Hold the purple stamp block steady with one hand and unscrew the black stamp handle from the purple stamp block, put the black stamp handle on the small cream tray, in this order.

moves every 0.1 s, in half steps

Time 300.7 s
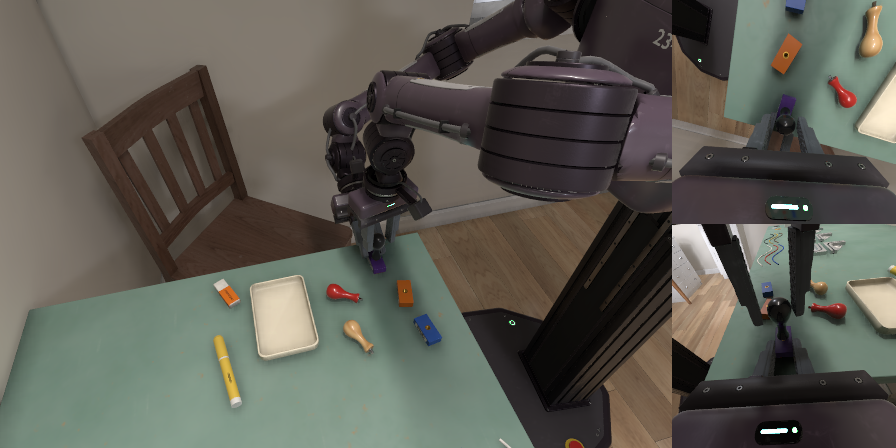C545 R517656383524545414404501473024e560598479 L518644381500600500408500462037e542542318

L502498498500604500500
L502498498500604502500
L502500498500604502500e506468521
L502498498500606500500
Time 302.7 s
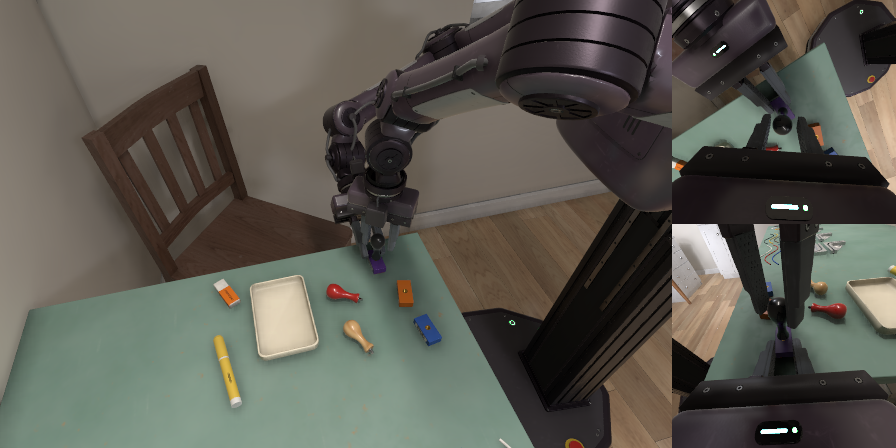C545 R517656383525545414404501473024e560597479 L518644381500600500589500455037e544529326

L502498500500604500500e501496506
L504500500500598500480
L502498498500566500500
hold
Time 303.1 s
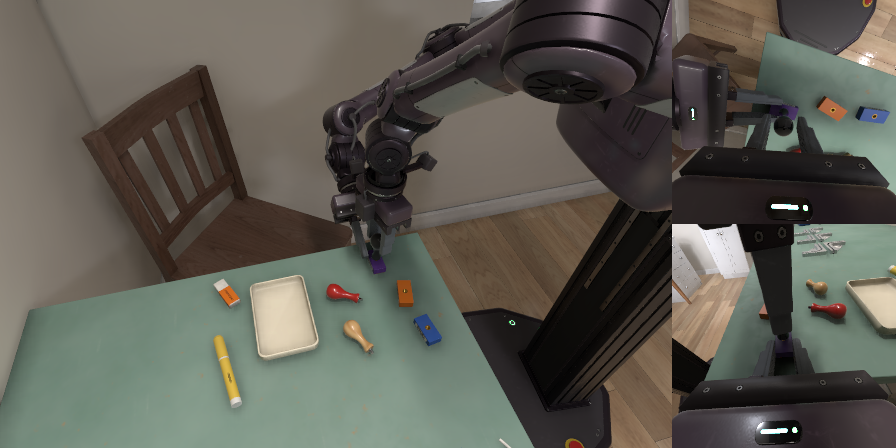C545 R517656383524545414404501473024e560597479 L518644381500600500541500409037e545527328

L502498498500466500500
L502500496500418500500
L502500496500398500500
L502500496500394500500
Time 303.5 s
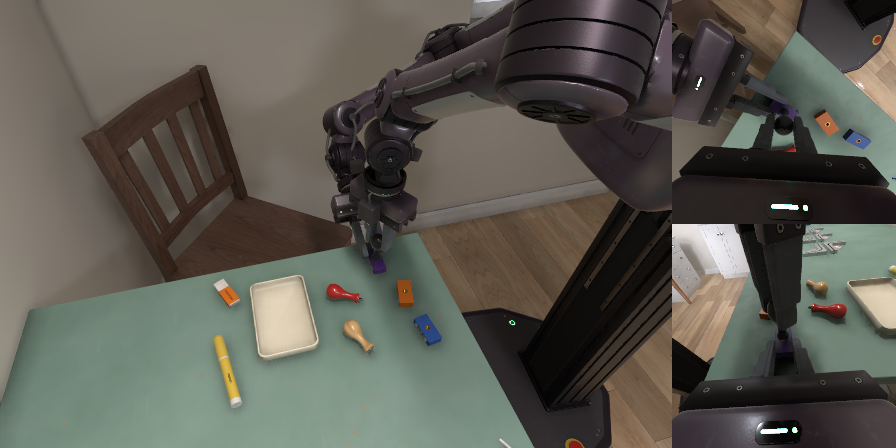C545 R517656383525545414404501473024e560597479 L518644381500600500579500439026e544531324

L504500498500394500500
L504500498500396500500
L504500496500396500500
L504500496500394498500
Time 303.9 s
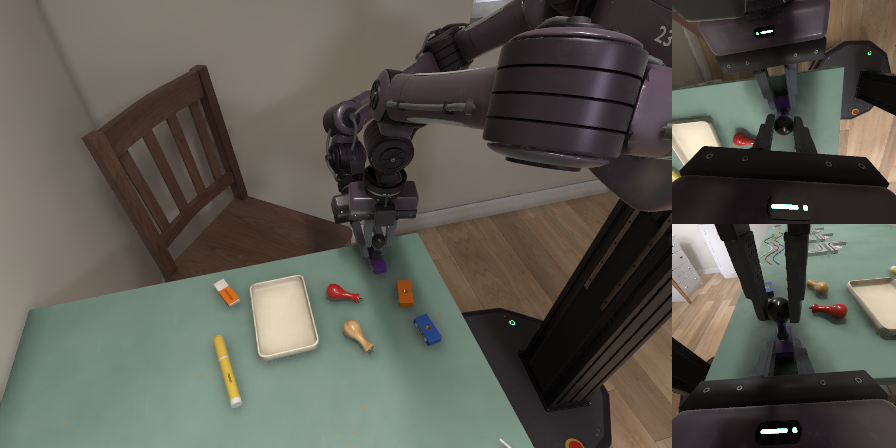C545 R517656383525546414404500472024e560597479 L518644381499600500600501504026e542539320

L504500496500394498500
L506500497500394500500
L506500499500396500500e499528494
L506500499500396498500
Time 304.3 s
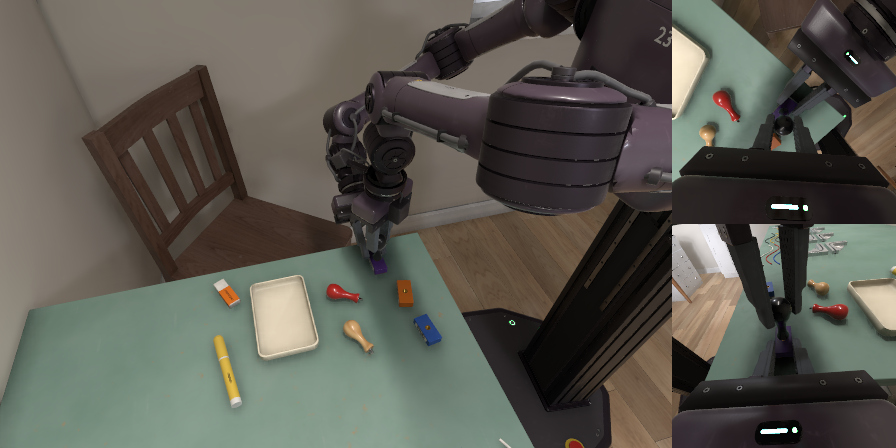C545 R517656383525545415404500472024e560597479 L518644381499600500558501582026e541545317

L506500499502394498500e500510500
L506500499502394498500e500496502
L506500501500396498500e499502506
L506500501500396498500e499504506
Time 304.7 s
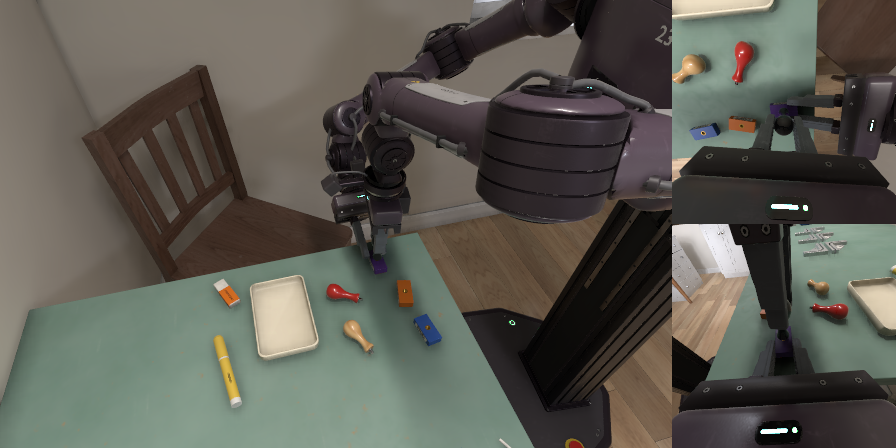C545 R517656383525546415404500472024e560597479 L517644380499600500481500598026e541547316

L506500501500396500500e500506504
L506500501502394500500e500498502
L508500501502394498500e500498502
L506500501502396498500e501500506
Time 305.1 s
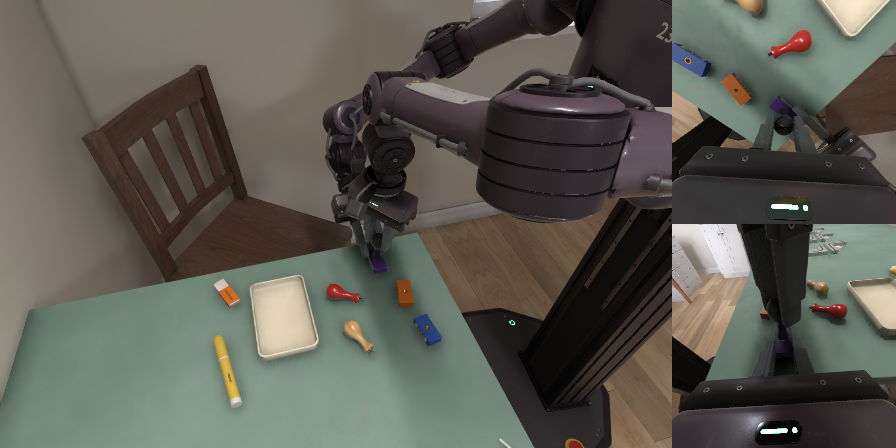C545 R517656383525546415404500472024e560596479 L518644380499600500416499554026e541546316

Re496506500 L506500503500396498500e500508504
L506500503500396500500e499508506
L504502500502394500500e500496504
L506502501502394500500e500502502
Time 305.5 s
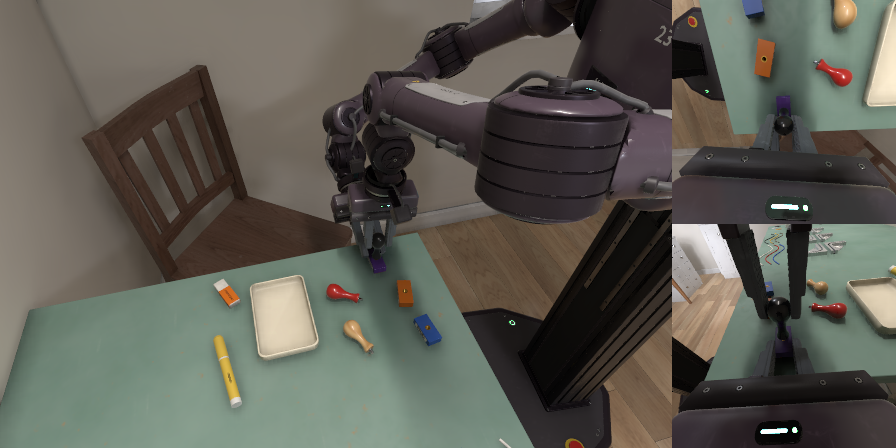C545 R517656383525545414404500472024e560597479 L518644380499600500401499487026e541546316

L504500500500396500500e499500506
L504500500500396498500e499506506
L504500500502394500500e500506500
L504500500502400500500e500506500
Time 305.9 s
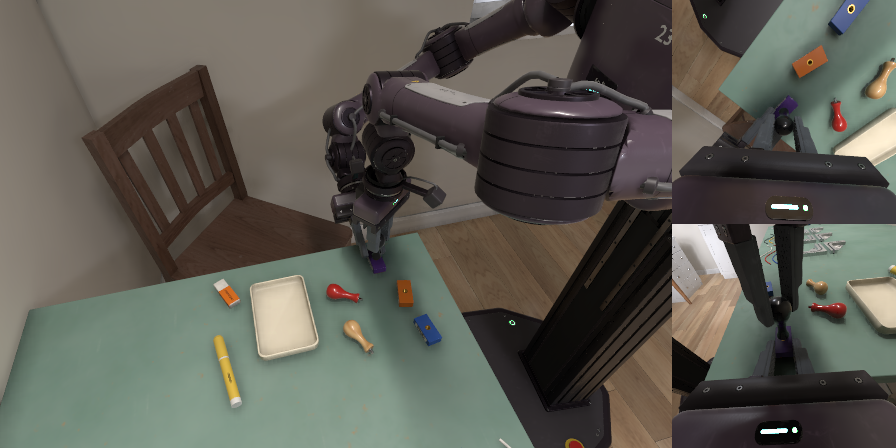C545 R517656383525545414404501473024e560597479 L518644381500600500450500414026e541547316

L502498500500424500500
L502494498500450500500
L502494500502476500500
hold
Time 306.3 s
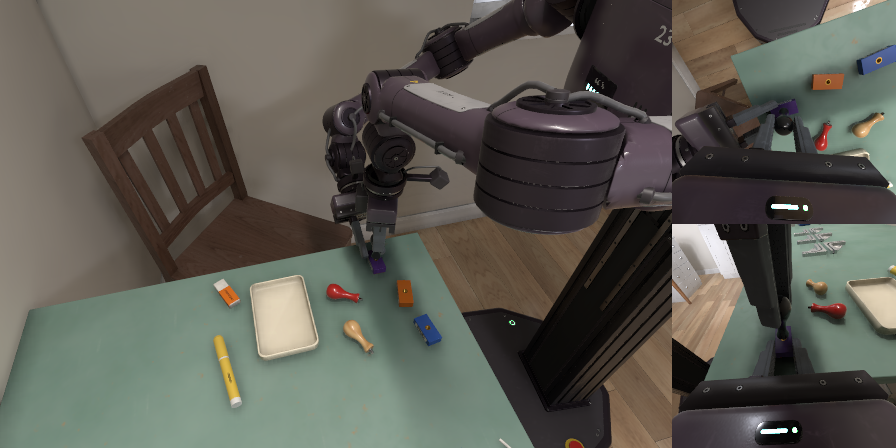C545 R517656383525545414404501473024e560597479 L518643381500600500489500401026e541549316

L504498498500500500500
hold
L502496498
L502486498
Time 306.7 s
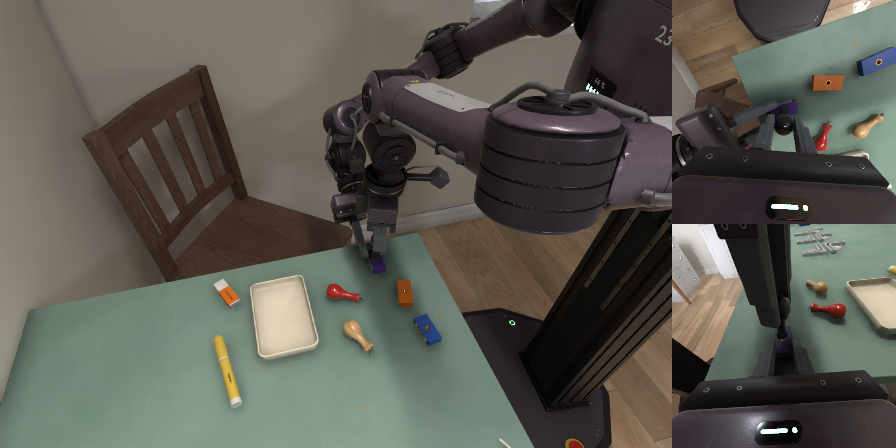C545 R517656383524545414404500473024e560597479 L518643381500600500489500401026e541549316

L502474498
L502464498e502466502
R502498498500500500519 L496458496500500502500e504452502
L470460481501502508500e505462488
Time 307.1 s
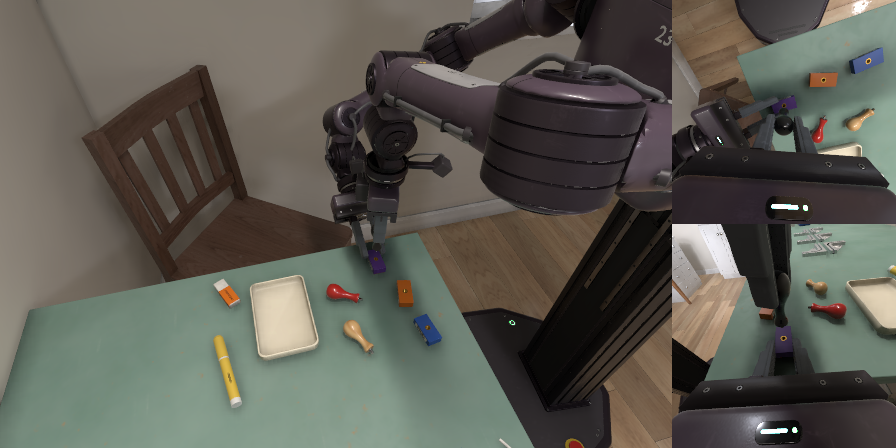C545 R517656383525545414404501473024e560597479 L518636381499600500489500401026e542542315

L442468462502502516500e507476471
L423482450504502523500e511482457
R502498500 L413494445505504527500e511490457
R496486520 L411496444505504527500
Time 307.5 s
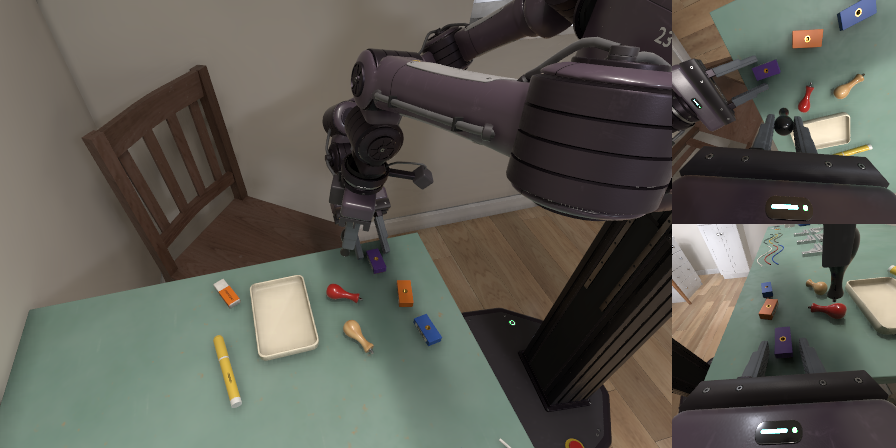C545 R516656383525545414404501473043e560597479 L501632371484599503486501401026e544537307

R492470541 L411498444503504526500
R486454557 L413504447503504528500
R483442563e498456534 L415510447503504526500e507512469
R485436561e496450536 L425524452503504524500e504518478
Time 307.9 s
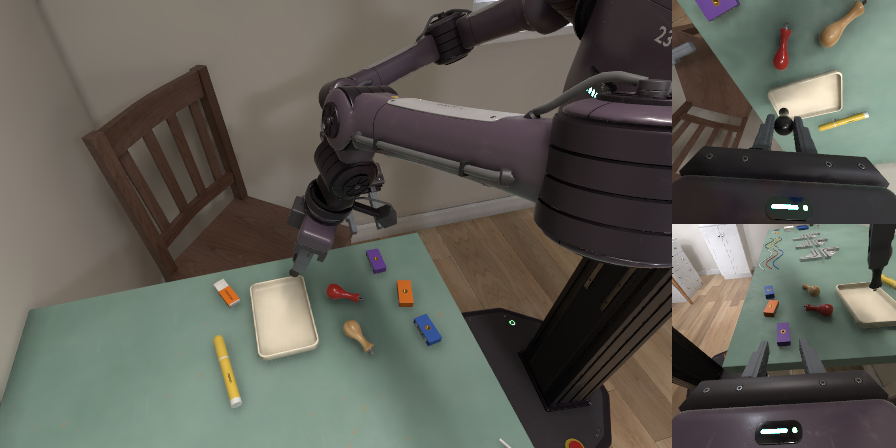C545 R514648393524545414404500473043e561590486 L484633361467594506484500401026e546539299

R488438553500500500500e497450532 L434536457504502521500e502528484
R492452539e496458522 L455536469502502516500
R495468526e495472512 L472526481503502510500
R499482510 L489512491
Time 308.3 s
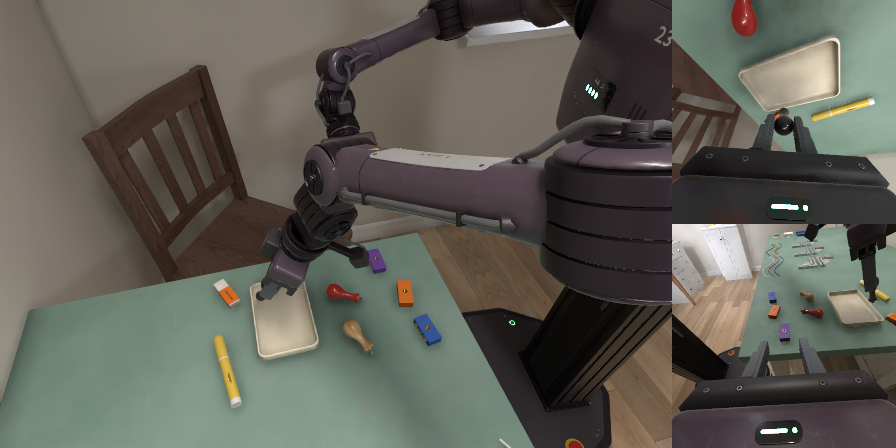C545 R511636404524545414404500473043e561580492 L470640352454589509482500402026e546544296

L500504496500500502500
hold
hold
L504516500500500500509
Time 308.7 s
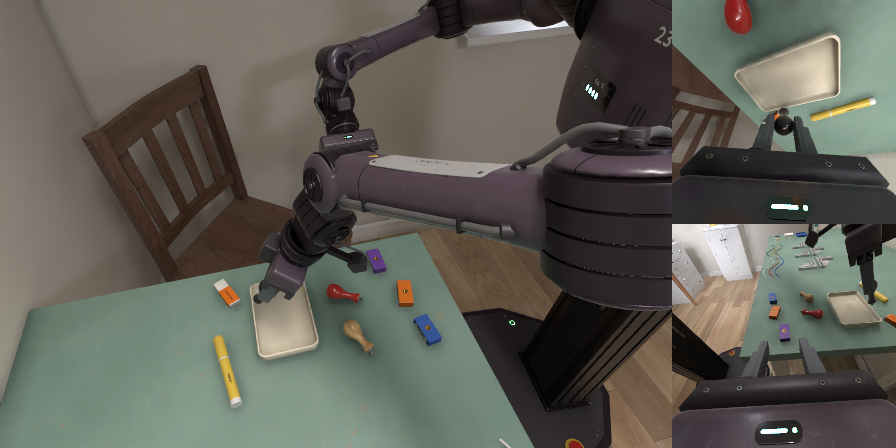C545 R510636404524545414404500473043e561580492 L470641352454588509481500402026e546544296

L506532501
L510532497502498500500
L517520496
L523514496
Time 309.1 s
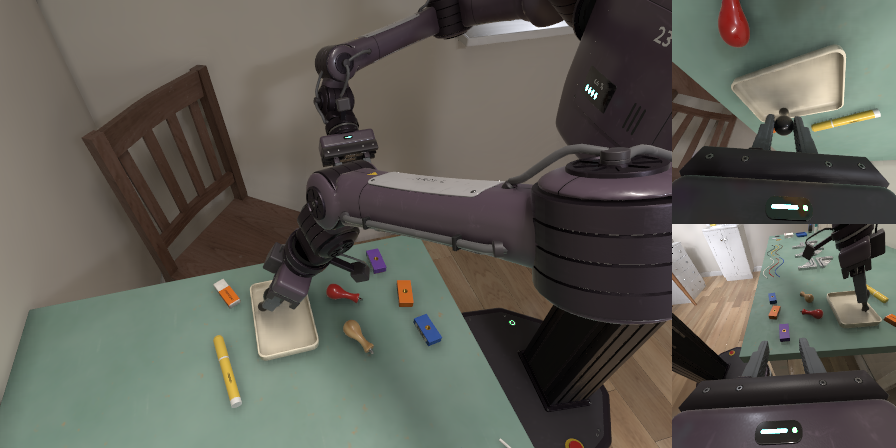C545 R510636404524545414404501473043e561580492 L471647352454588509482501402027e546548296

L525514495
L524516497
L521516496500500500509
L519518496
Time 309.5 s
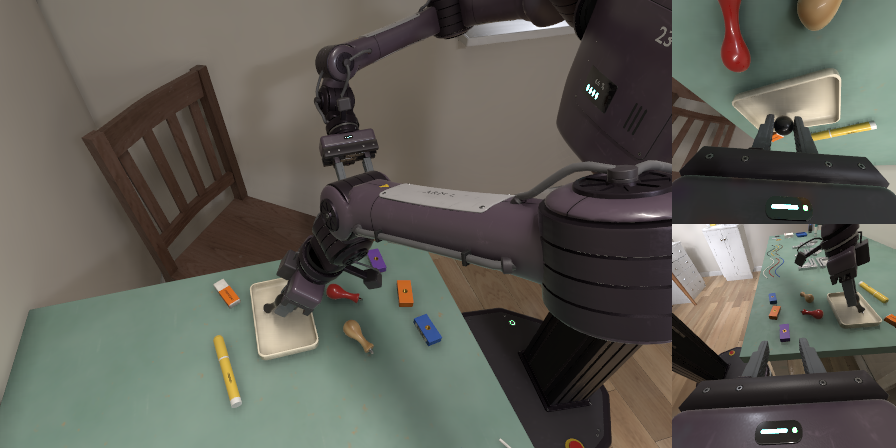C545 R511636404524545414404500473043e561580492 L476651351453588509482500402027e547550294

L517520496e498508502
L517522496e500508504
L512520497e497508506
L508512497e498506504
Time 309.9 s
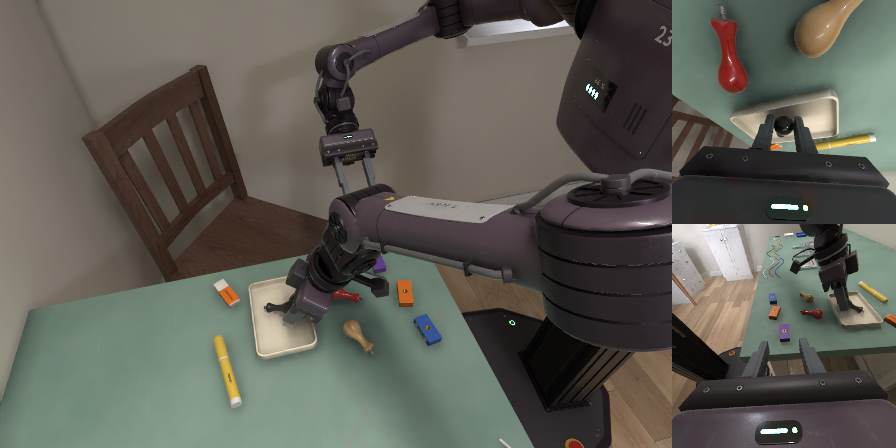C545 R510635404524545414404500473043e561580492 L479656351454588509482500402027e547551293

Le498504502
hold
hold
L502498498500500500514
hold
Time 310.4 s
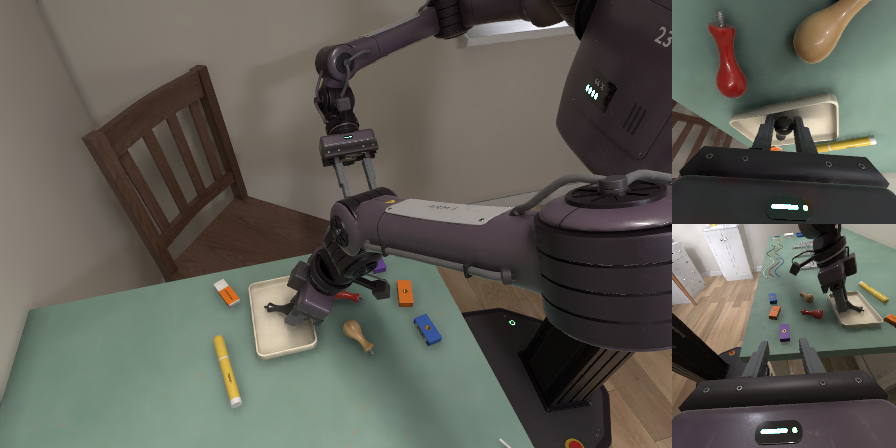C545 R510636404524545414404500473043e561580492 L479656351454588509482500402027e547551293

hold
hold
L502494500
L504474498
